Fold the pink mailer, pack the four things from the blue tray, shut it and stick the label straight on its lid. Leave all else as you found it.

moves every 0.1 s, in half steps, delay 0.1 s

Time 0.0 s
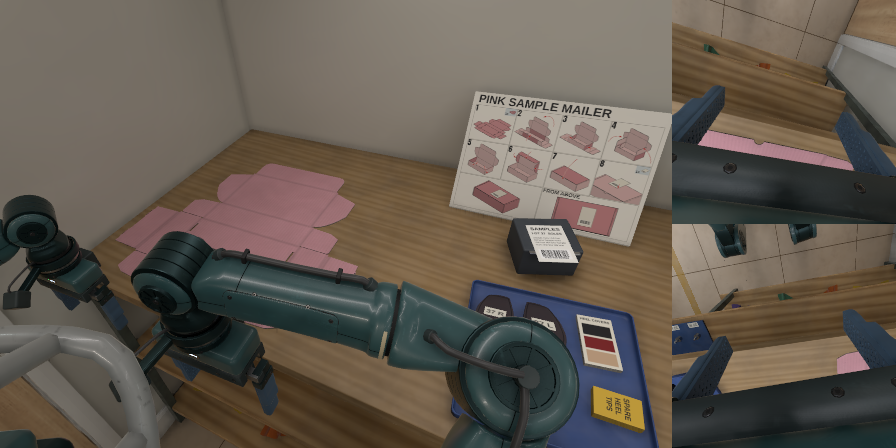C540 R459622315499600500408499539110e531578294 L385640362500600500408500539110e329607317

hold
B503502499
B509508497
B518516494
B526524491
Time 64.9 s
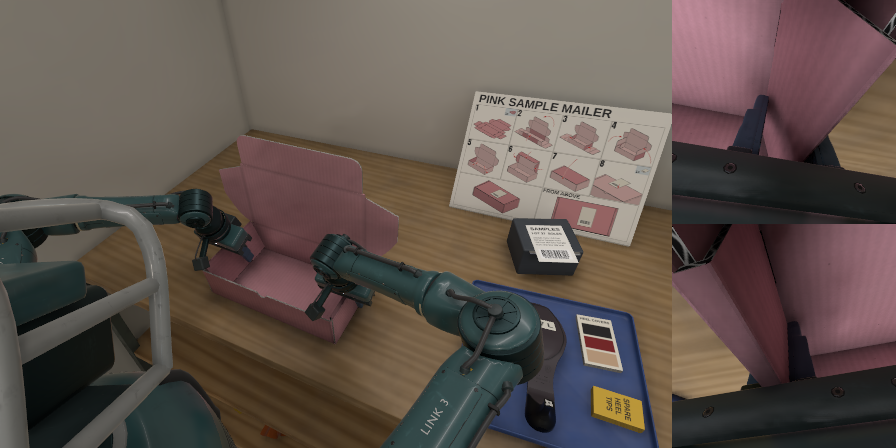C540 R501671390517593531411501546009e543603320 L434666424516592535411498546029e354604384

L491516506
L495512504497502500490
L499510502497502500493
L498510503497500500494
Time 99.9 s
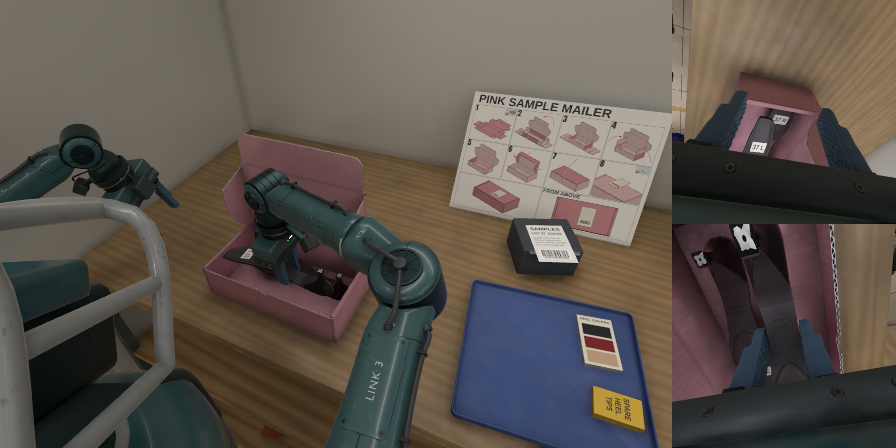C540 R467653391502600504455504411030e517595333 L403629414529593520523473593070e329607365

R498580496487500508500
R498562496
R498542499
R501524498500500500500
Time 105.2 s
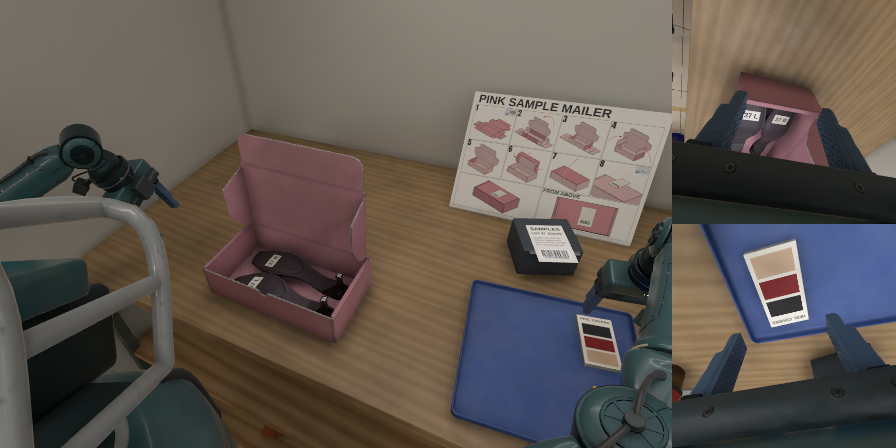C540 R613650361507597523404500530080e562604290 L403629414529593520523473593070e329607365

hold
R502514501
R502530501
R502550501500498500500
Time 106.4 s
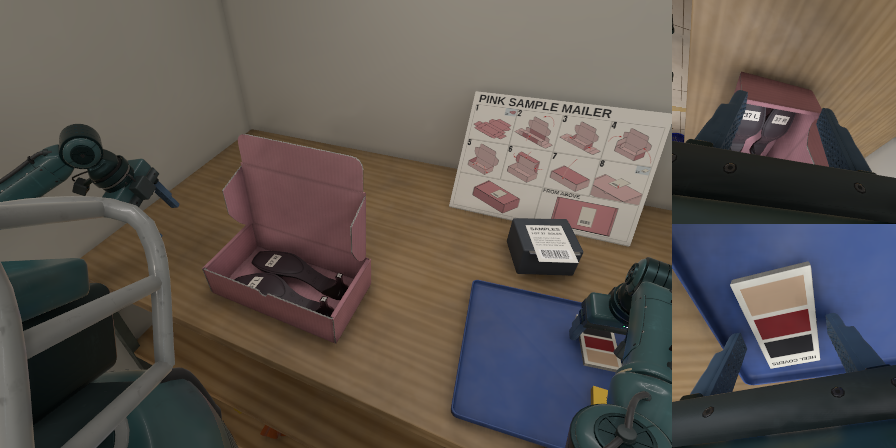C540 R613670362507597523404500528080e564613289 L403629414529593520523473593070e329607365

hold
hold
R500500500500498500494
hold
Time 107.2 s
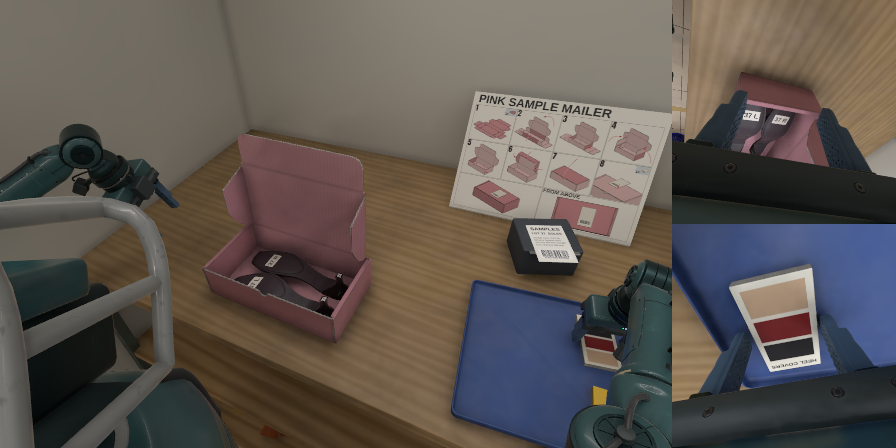C540 R613671362507597523404500527065e564614289 L403629414529593520523473593070e329607365

R500500500500500500494
hold
R500500500500500500494
hold
R500500500500500500494
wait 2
R500492500
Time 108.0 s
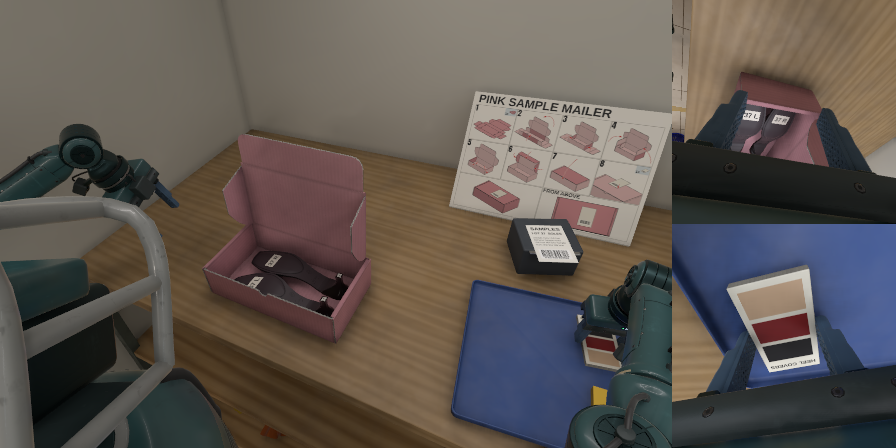C540 R613671362507597523404500527059e564614289 L403629414529593520523473593070e329607365

R500482500e498486499
R498460499e500476500
R493440500e499470494
R474432498500502500500
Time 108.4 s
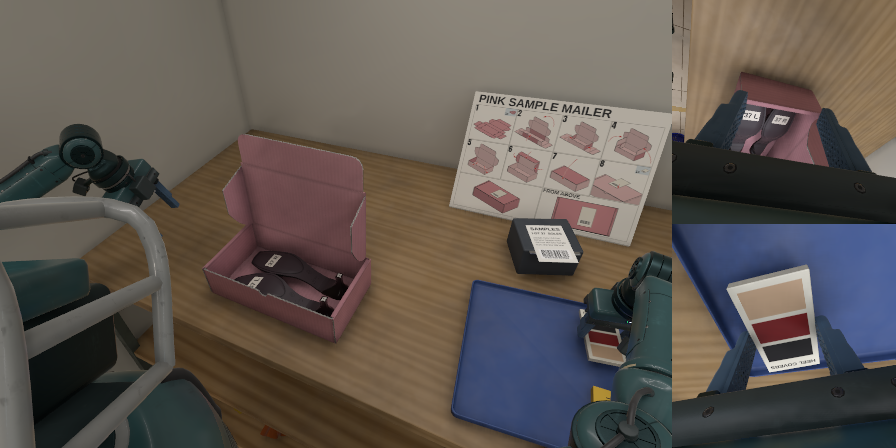C540 R613665362507597523404500527059e563611289 L403629414529593520523473593070e329607365

R452438497502504501500
R425458497503504500500
R401476496503506500500
R389484495503506500500e507484448
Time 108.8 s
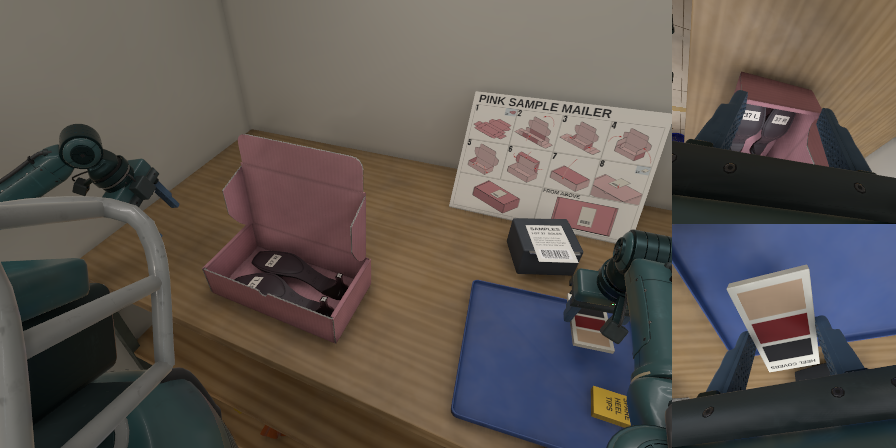C540 R600654361508597525405501530059e565605281 L403629414529593520523473593070e329607365

R386486495503506500500e503484460
R384488496503506500500e501488471
R386490495503506500500e500490483
R386488495503506500500e499490492
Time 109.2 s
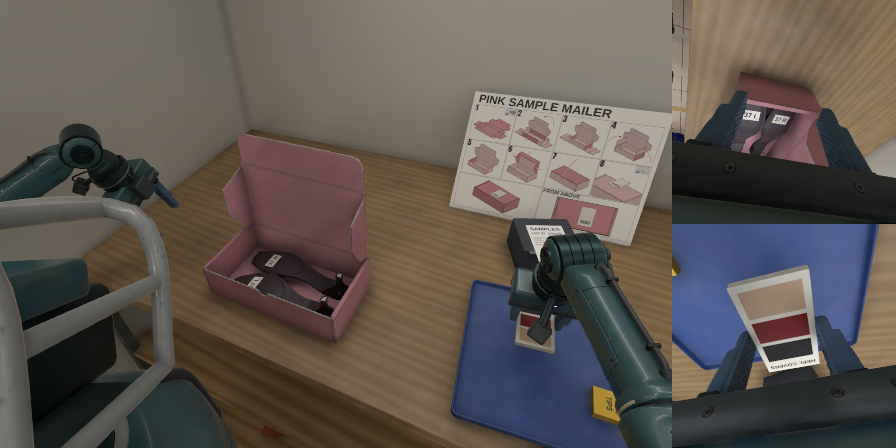C540 R576651360511596527406501535059e566602271 L403629414529593520523473593070e329607365

R386488495503508500500e497488500
R385488497504508501500e494482511
R385488497503506500500
R385488497503506500500
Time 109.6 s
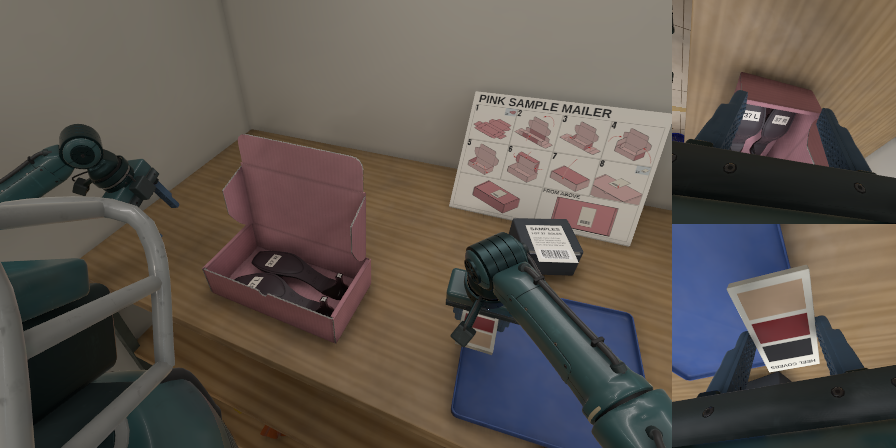C540 R551648359513595529408501540059e565599271 L403629414529593520523473593070e329607365

R385488497503506500500
R387490498503506500500e481466548
R388490504503506500500e475464561
R389492515503504500500e465464574
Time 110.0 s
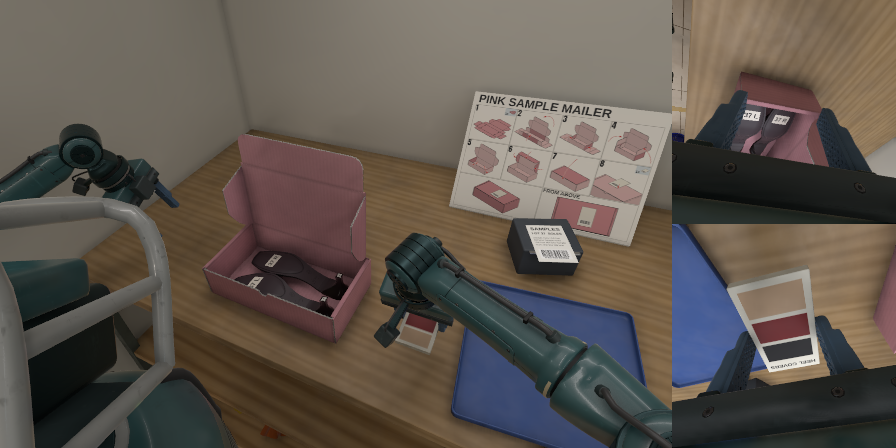C540 R526646359516594530410501544059e562593279 L403629414529593520523473593070e329607365

R393494527e455466584
R396496540503500500500e445468591
R396500550e435474594
R396500552504500501500e428482591
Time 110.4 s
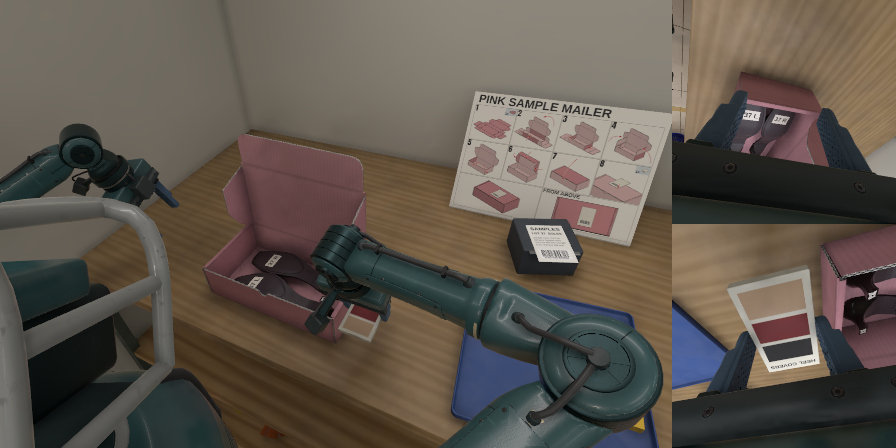C540 R503645365517593531411501545059e553585298 L403629414529593520523473593070e329607365

R398500554e424488583
R401502556e418496581
R405504561499500502500e415502574
R411506569495500504500e413514570
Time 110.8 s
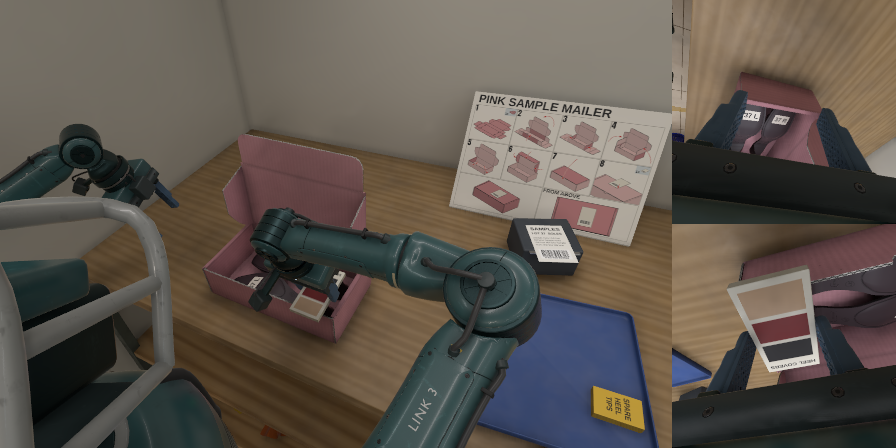C540 R481645377517593532411500546059e536582317 L403629414529593520523473593070e329607365

R418508576491500506500e412524564
R427510578490498507500e413532557
R435510574490498507500e414534548
R450508557492500504500
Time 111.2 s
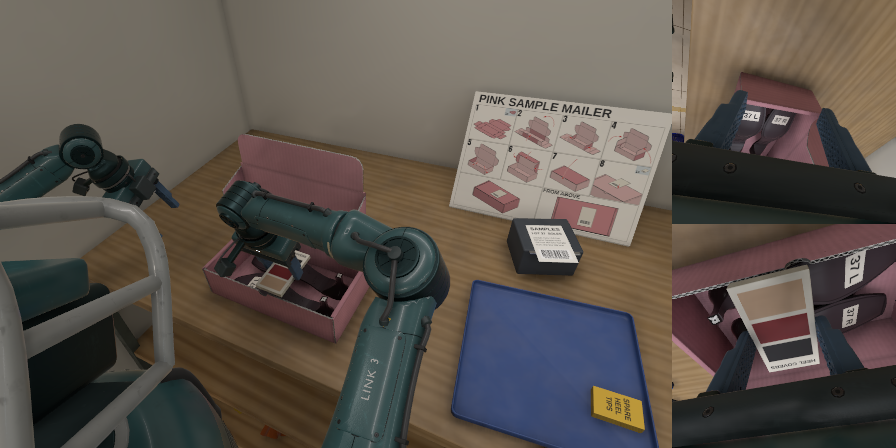C540 R463647393513596525411500546059e516587331 L403629414529593520523473593070e329607365

R469504539496500502500
R487502520
hold
R502500501
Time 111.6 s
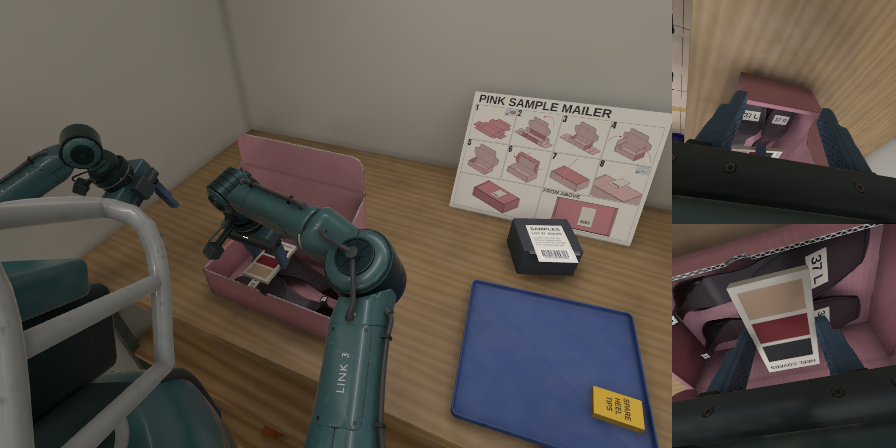C540 R457648400512597522411500546059e505591336 L403629414529593520523473593070e329607365

R500500500499500502500
hold
R502500501500500500500
R502502501
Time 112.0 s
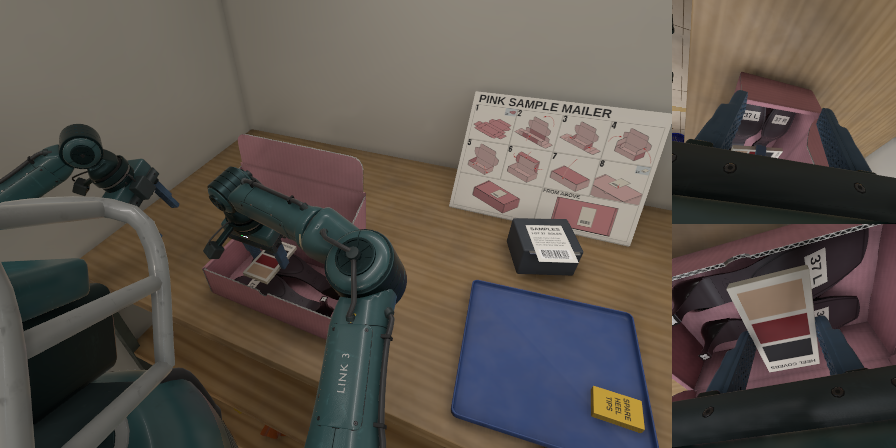C540 R457648400511597521411500546059e505592336 L403629414529593520523473593070e329607365

R504512508
R508524516
R510544520
R508558519
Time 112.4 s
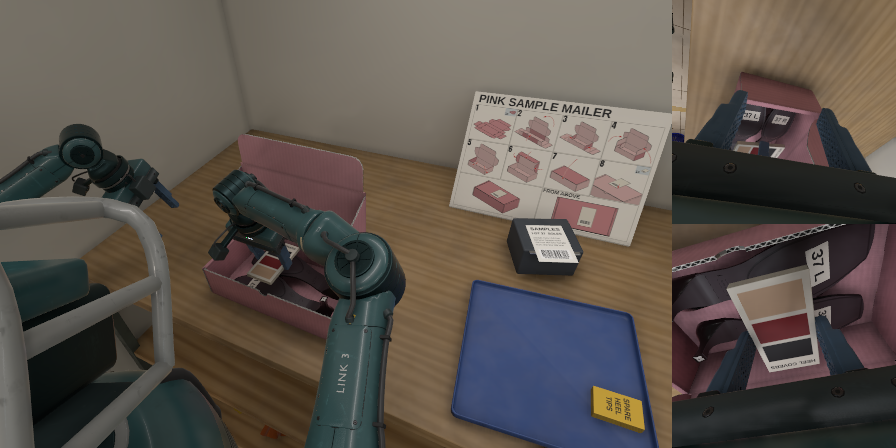C540 R458652403511597522411500546059e505594337 L403629414529593520523473593070e329607365

R506556512
R502544504
R500528500e499506502
R500514500
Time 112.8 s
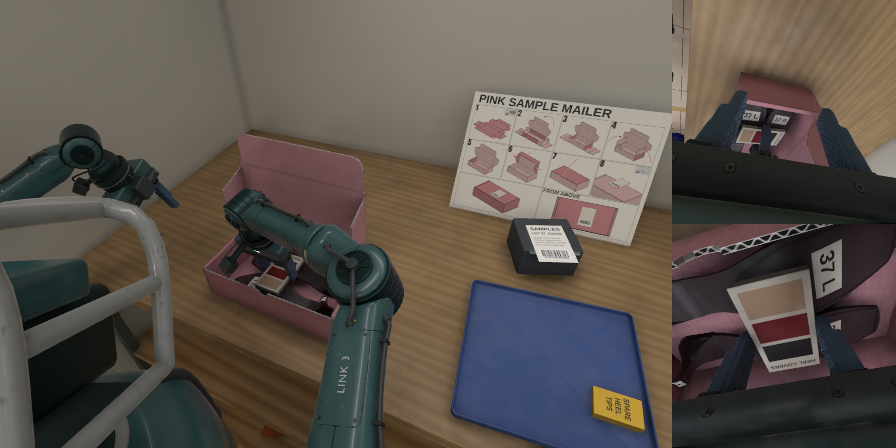C540 R459663405511597522411500546059e505600339 L403629414529593520523473593070e329607365

hold
R500502500
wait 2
R500500500500500500515
hold
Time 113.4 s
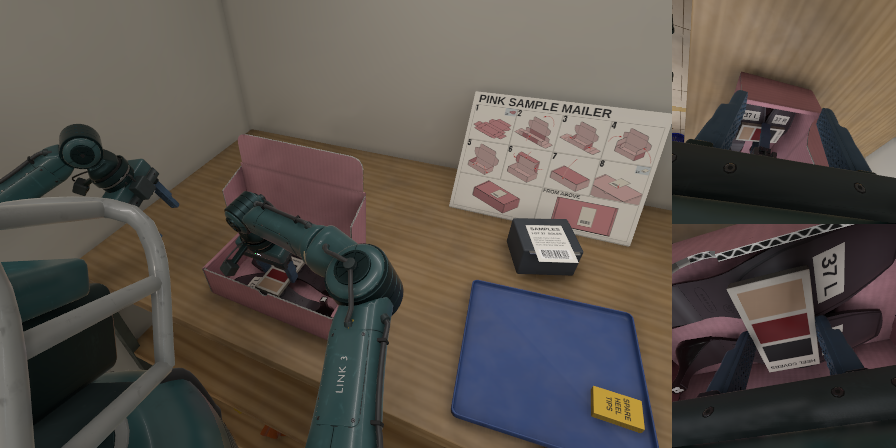C540 R459664405511597522411500546059e504600339 L403629414529593520523473593070e329607365

hold
hold
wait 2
R500494500
R500482500
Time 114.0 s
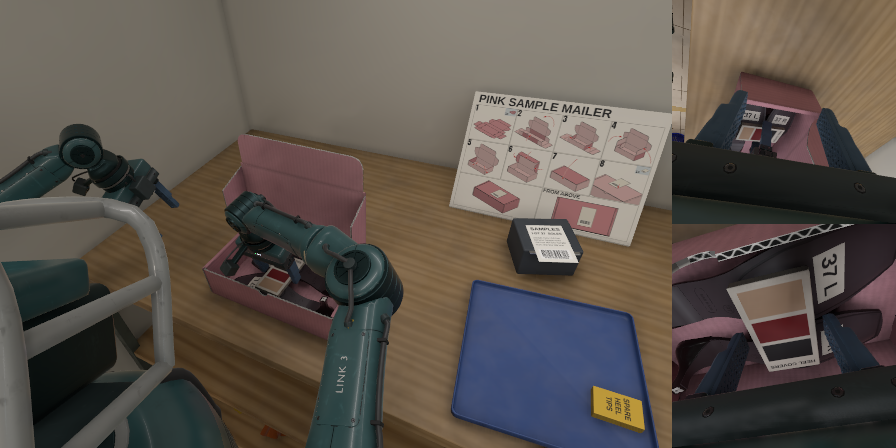C540 R459664405511597522411500546074e504600339 L403629414529593520523473593070e329607365

R498464496501500498500
R496446489504500498500
R497436473508500496500
R503440455513500492500
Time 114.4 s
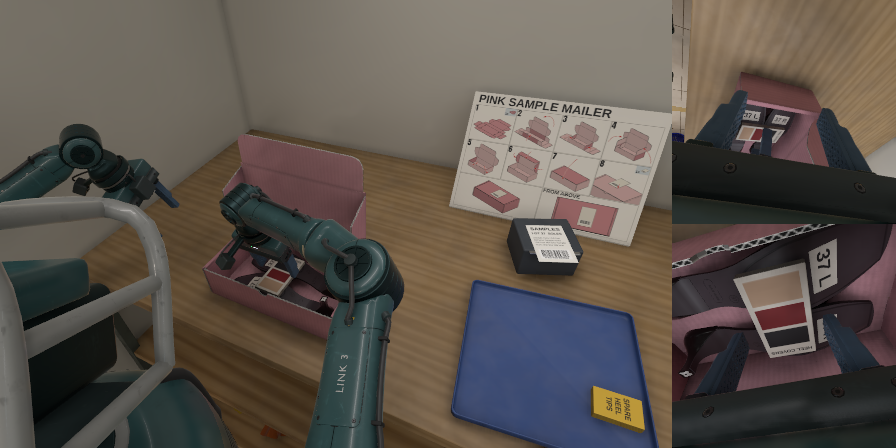C540 R459656404512597523411500546074e505596338 L403629414529593520523473593070e329607365

R519452437516500492500e547438463
R540464423516500492500
R555474419512494491500
R564482423506482492500
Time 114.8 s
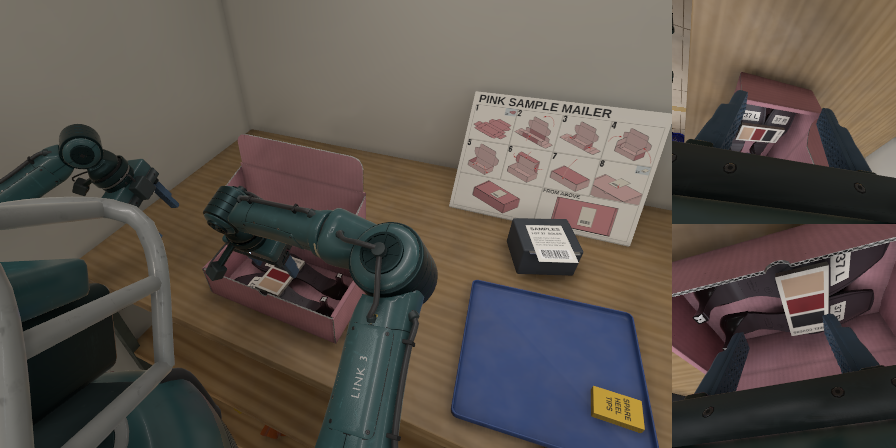C540 R463646391517593534411500545074e515584330 L403629414530593520523473593070e329607365

R572488434496468492500
R576492444488454489500e586498442
R577496453482442487500e580508440
R578498456480438487500e579518437
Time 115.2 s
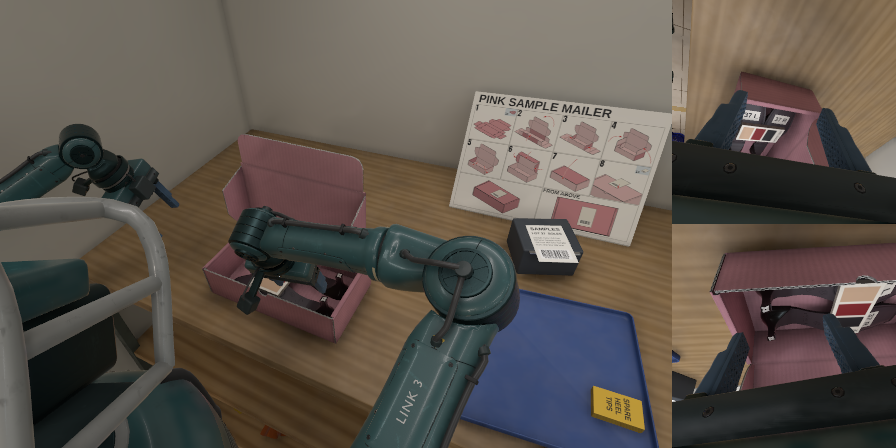C540 R478642376515591538403506524074e533580318 L403629414530593520523473593070e329607365

R578498456477436488496e571524438
R578498456478436486500e564524438
R581498455480436487500e558526436
R585498456481440488500e552526434
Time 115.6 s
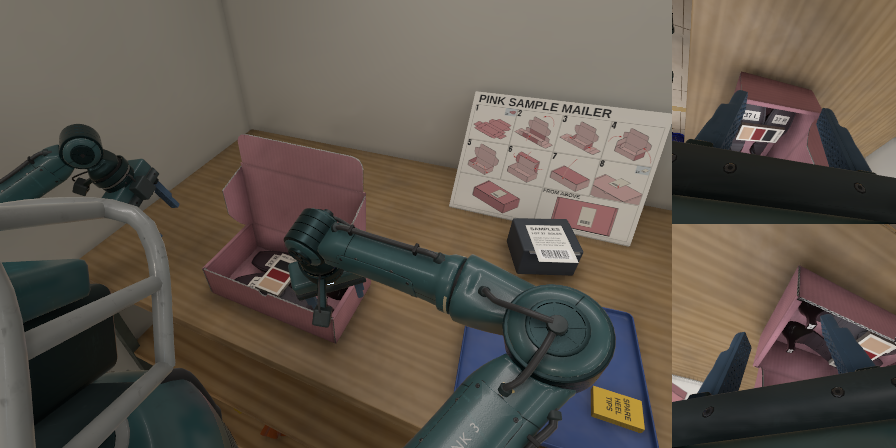C540 R495642367508595529404516476070e549585304 L403629414530593520523473593070e329607365

R594502458482450491500e547528430
R604506460485460494500e543532425
R613510462488470496500e540534420
R620512462491476498500e534534418
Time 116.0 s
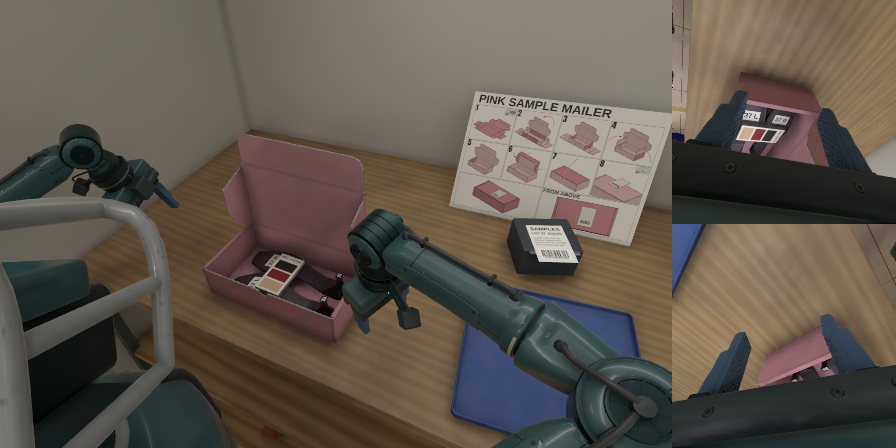C540 R515642358505598520422516440070e559591288 L403629414530593520523473593070e329607365

R623512462491480498500
R625512463491482498500
R625512463490482500500
R625512463492480501500
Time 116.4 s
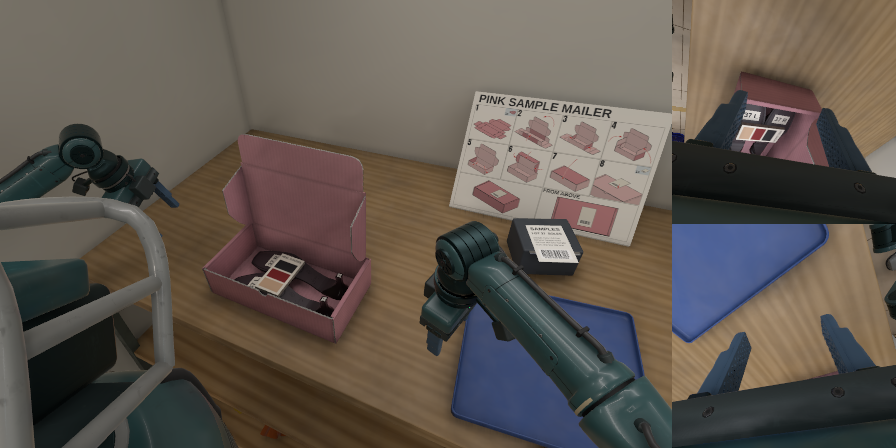C540 R541644349503599514433512427070e565599271 L403629414530593520523473593070e329607365

R623510465493480500500e504516461
R625510466491482498500e501510471
R626510464491482498500e501506486
R626512464493480500500
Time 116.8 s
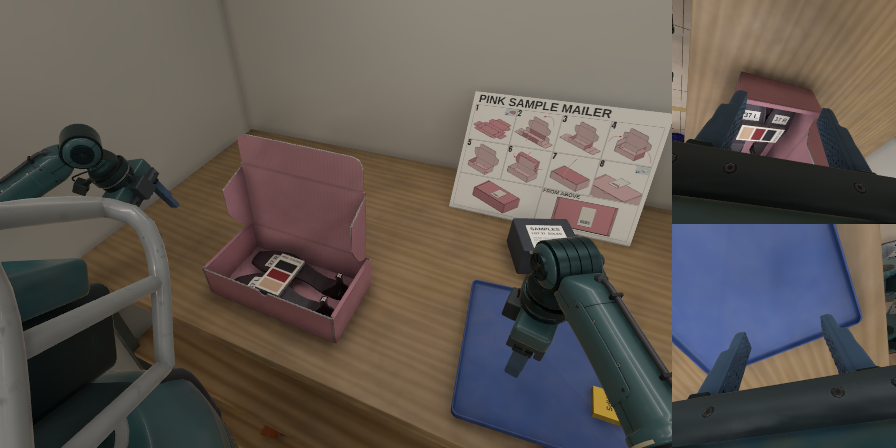C540 R569647341500600508444507418070e567604262 L403629414530593520523473593070e329607365

R623510465493482500500
R617510467491482498500
R596508474494484498500
R570506483497490498500
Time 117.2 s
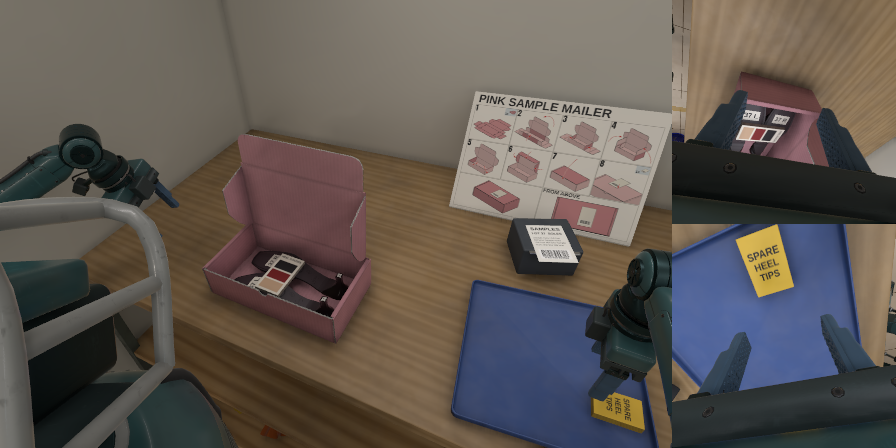C540 R595649333499600502456501410070e567605263 L403629414529593520523473593070e329607365

R542502491498494496500
hold
hold
R500498503500500500500
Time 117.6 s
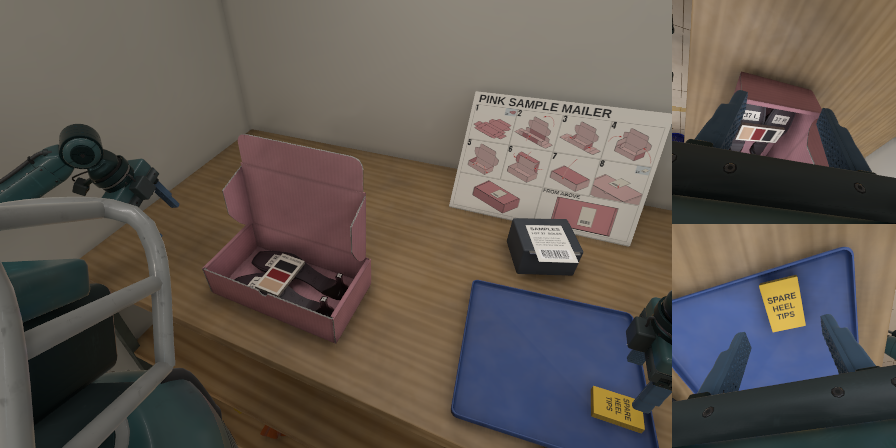C540 R605650330500600500461500408070e567606266 L403629414529593520523473593070e329607365

hold
hold
R500514500
R501530498
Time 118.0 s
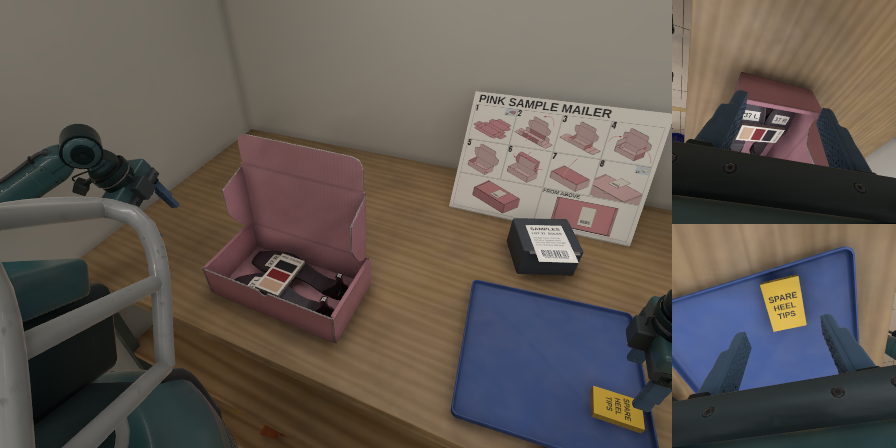C540 R605650330500600500461500408070e567606266 L403629414529593520523473593070e329607365

R502550497e502512491
R501564496e502514491
R500566497e502516494
R501556498
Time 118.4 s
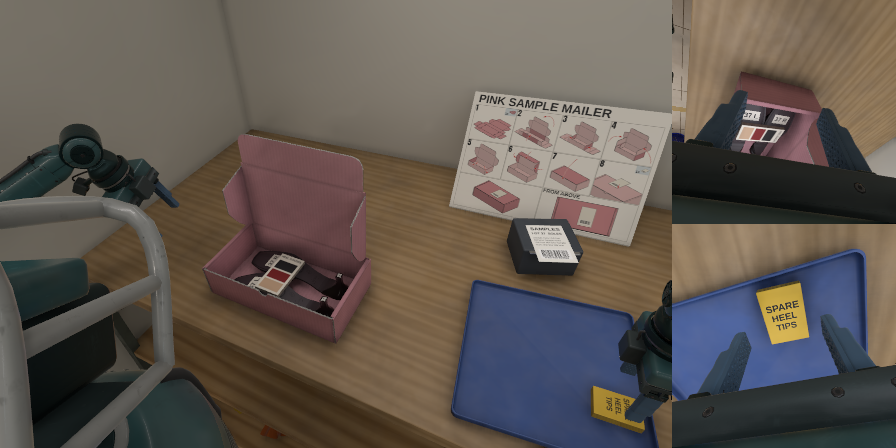C540 R606660330500600500461500408070e567608265 L403629414529593520523473593070e329607365

R500542500
R500530500
R500520500
R500512500
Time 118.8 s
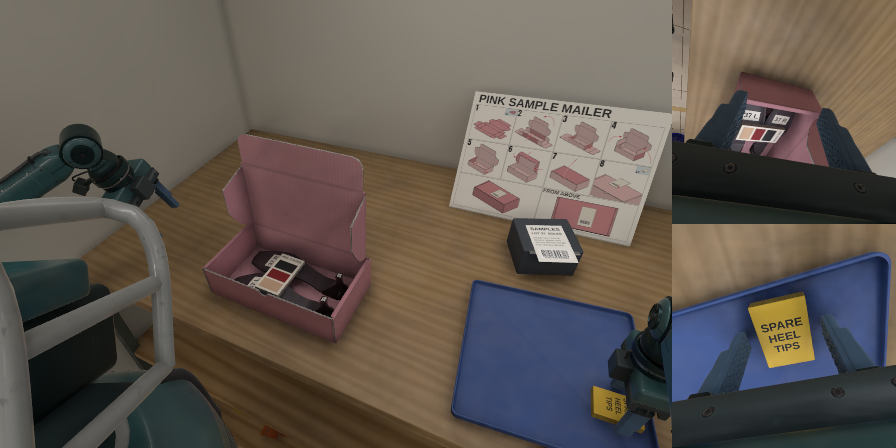C540 R606670330500600500461500408070e568611265 L403629414529593520523473593070e329607365

hold
hold
hold
R500500500500500500494
hold
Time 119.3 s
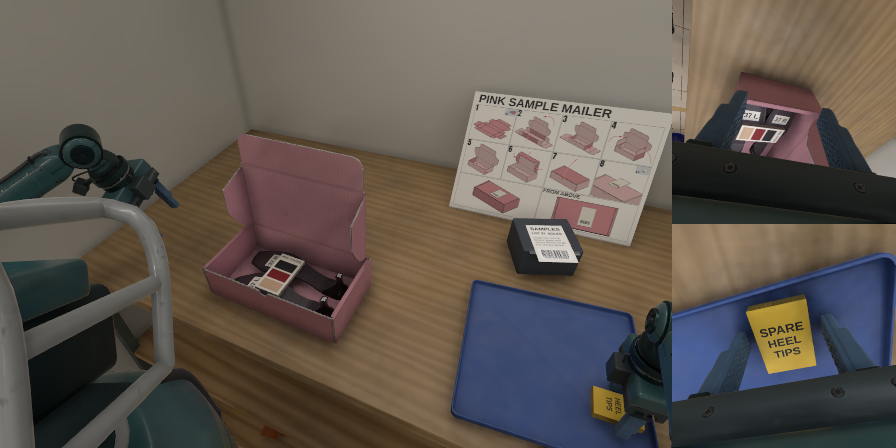C540 R606671330500600500461500408070e568612265 L403629414529593520523473593070e329607365

hold
R500500500500500500494
hold
R500500500500500500494
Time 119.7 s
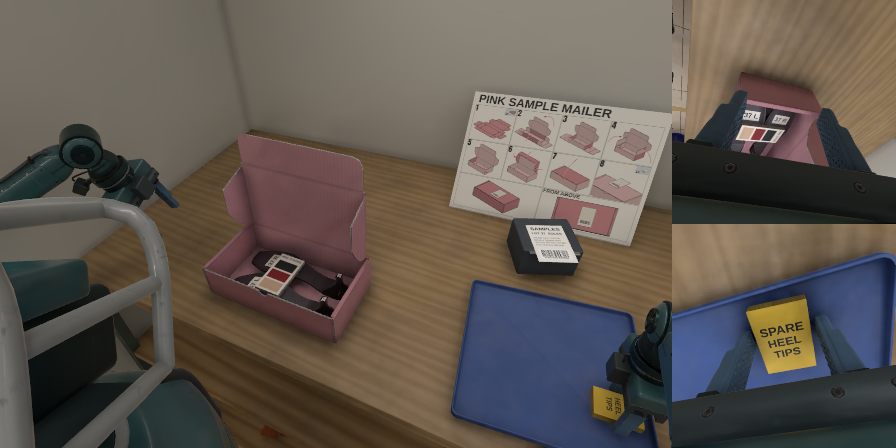C540 R606671330500600500461500408058e568612265 L403629414529593520523473593070e329607365

hold
R500500500500500500494
hold
R500500500500500500494
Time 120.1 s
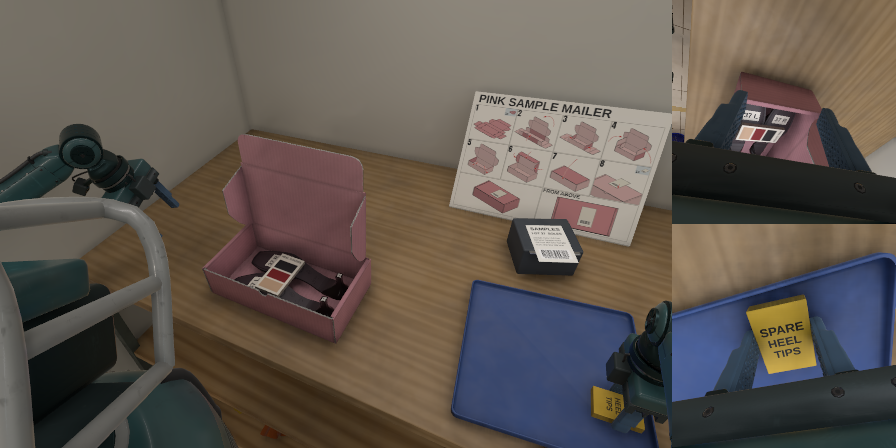C540 R606671330500600500461500408050e568612265 L403629414529593520523473593070e329607365

hold
R500500500500500500494
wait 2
R500492500
R500482500
R499460502
R496442502500502500500
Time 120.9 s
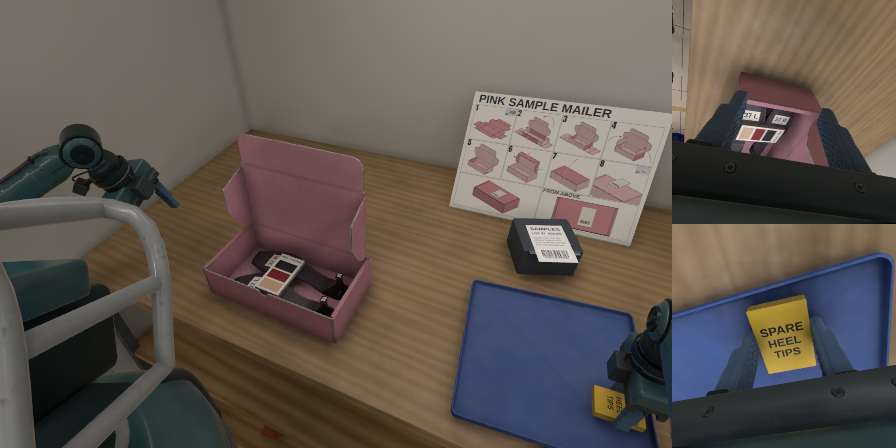C540 R606670330500600500461500408049e568611265 L403629414529593520523473593070e329607365

R478434506500512500500
R455438514502524501500
R429456522502538501500e499482492
R409474529502548504500e499488492
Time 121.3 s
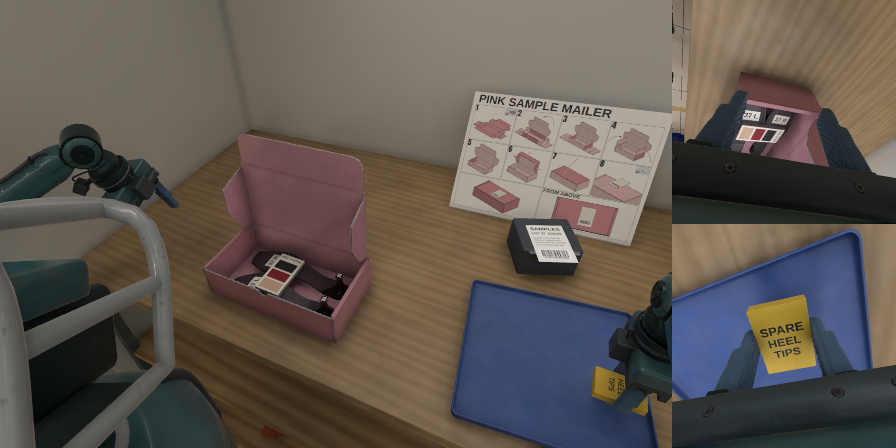C540 R601657331500600501452501412049e567608263 L403629414529593520523473593070e329607365

R396484532502554504500e498488496
R391488533504558505500
R389488535504558505500
R391488536504558505500
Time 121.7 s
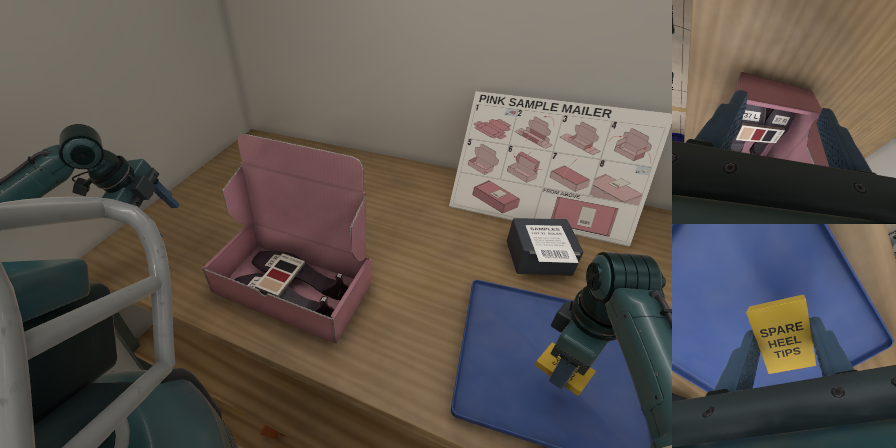C540 R583652337499600503426501433049e567605262 L403629414529593520523473593070e329607365

R391488536504558505500
R391488533504558505500e496480529
R392486534504558505500e494476535
R392486534504558505500e491476546
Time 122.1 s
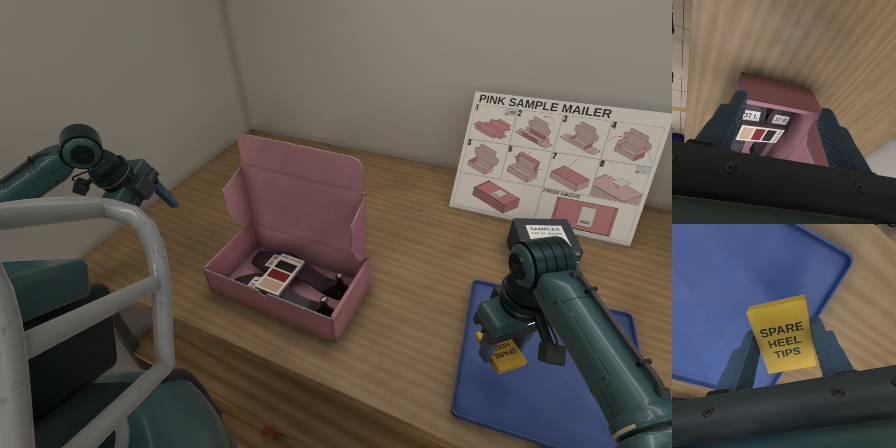C540 R556649345498600507403499475049e566602267 L403629414529593520523473593070e329607365

R392488534504558505500e488474553
R394488536504558505500e483470560
R393488537504554505500e477466565
R394490538504548505500
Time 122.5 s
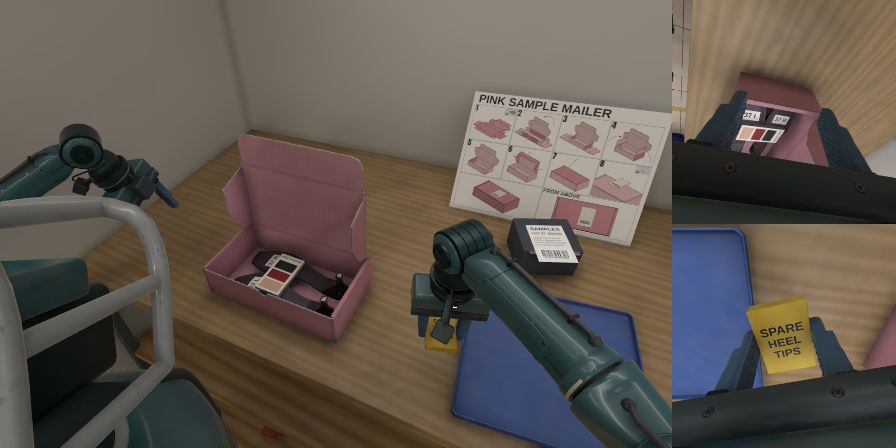C540 R533646353498599510402496518049e564596278 L403629414529593520523473593070e329607365

R397492541503536502500
R398494544503524502500
R399498549502512501500e449474582
R399498552503504500500e441476583
